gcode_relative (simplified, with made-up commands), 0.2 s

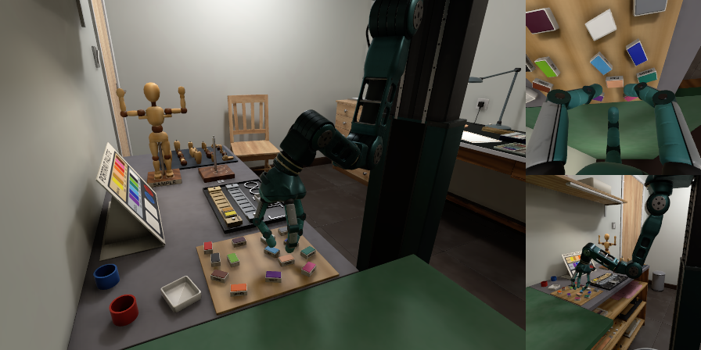R 482 96 859, 11 27 -96, -67 73 13, 38, tips 0 -28 152, 23 13 153, -24 14 152. Base. Camera 795 501 1215, -50 -78 -37, -84 54 -1

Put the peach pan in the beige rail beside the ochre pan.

G91 G1 X-0.3 Y9.6 Z-0.9 A-2.6 B1.2 C3.7 S38.8
